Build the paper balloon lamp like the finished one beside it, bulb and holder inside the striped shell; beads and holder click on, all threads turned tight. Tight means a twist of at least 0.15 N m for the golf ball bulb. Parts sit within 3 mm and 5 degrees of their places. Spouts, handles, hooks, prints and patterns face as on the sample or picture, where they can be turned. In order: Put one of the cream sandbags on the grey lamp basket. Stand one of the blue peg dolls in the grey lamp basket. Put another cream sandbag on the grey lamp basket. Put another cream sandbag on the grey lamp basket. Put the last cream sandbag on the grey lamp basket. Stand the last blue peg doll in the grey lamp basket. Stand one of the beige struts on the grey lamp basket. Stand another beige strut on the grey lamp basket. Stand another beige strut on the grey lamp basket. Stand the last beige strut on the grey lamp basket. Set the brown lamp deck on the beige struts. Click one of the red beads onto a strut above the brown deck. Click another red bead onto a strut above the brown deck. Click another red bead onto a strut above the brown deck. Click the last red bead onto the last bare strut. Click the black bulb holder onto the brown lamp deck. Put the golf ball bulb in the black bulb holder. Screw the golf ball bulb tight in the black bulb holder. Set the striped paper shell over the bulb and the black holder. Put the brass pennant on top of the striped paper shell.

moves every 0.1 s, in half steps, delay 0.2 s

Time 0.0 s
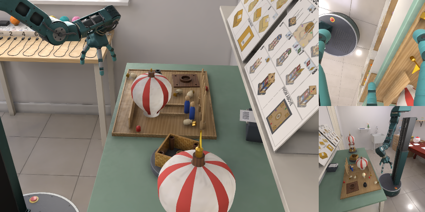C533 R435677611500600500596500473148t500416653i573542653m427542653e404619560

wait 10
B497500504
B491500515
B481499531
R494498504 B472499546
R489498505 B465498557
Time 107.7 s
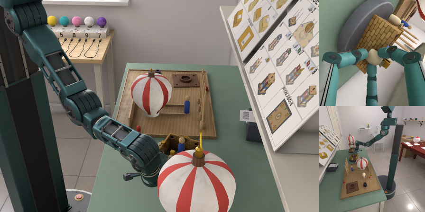C533 R510690460538551578520414547023t500483650i518510651m482511650e445644471

R500510500i486499495m513499495
R500512500i486499495m514499495
R500508500i486498494m515498494
Ri485498494m515498494
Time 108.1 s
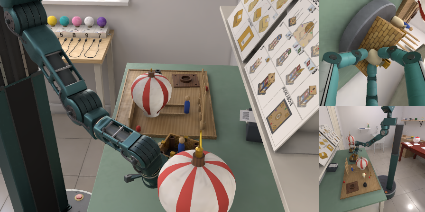C533 R510692460538551578519414547023t500483650i518510651m482511650e445644471

Ri485498494m515498494
Ri486498494m514498494
Ri486498494m514499495
R500496500i486498494m514498494
R500488500i486498494m515498494
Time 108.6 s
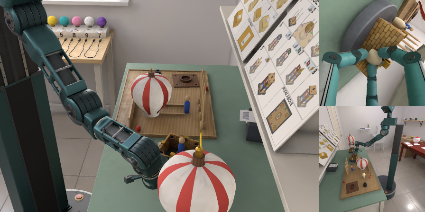C533 R510692460538551578519414547023t500483650i518510651m482511650e445644471

R500486500i485498494m514498494
Ri485498494m514498495
Ri486498494m514499495
Rt500499500i486498494m514499495
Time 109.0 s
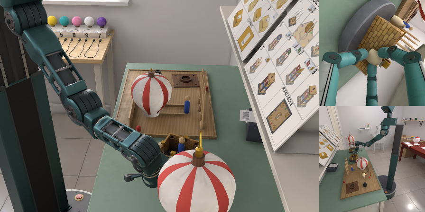C533 R510690460538551577519414547023t500483650i518510651m482511650e445644471

Ri485498494m515498494
R500498500492500506500i485498494m515498494
R501496503481500512500t500505498i490494496m510494496
R503496503478500514500
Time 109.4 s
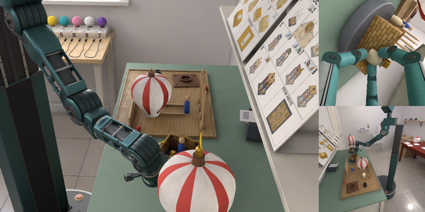C533 R510690460537551577520414548023t500482651i518510651m482511650e446644471

R503500503481498512500t500505498
R501504503489498507500t500503499i489494495
R500508500t500502499m511494495
R500500500
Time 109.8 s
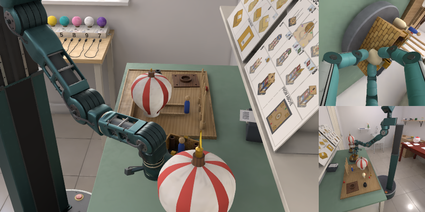C533 R510690460532565569527424560021t500485649i518511651m482510651e448645475

Rm511494495
R502496501t500500499i488494495m511494495
Ri488494494m511495495
Ri488494494m511495495
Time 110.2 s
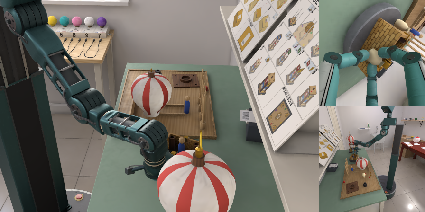C533 R510690460531566569527425560021t500485649i518511651m482511651e448645475

Rt500500501i488494494m511495494
R499498502i488495495m512495495
R499494502i488495495m512495495
R499492502499500502500i488495494m512495495
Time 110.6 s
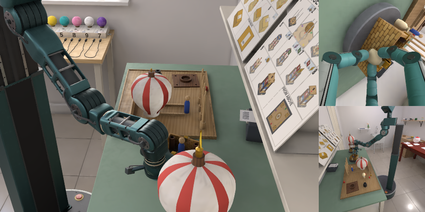C533 R510690460531566569527425560021t500485649i518511651m482510651e448645475

Ri488495494m512495495
Ri487495494m512496495
Ri487495494m512496495
Ri487495494m512496495
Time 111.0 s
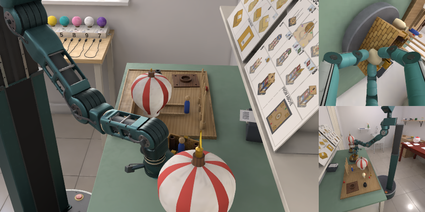C533 R510689460531566568528425560021t500485649i518510651m482510651e448645475

R502500501497498501500i487495494m512496495
R504504501490496503500i487495494m512496495
R504506501488496504500i487495494m513496495
R502508501i487496494m513496494
R500510500i487496494m513496494
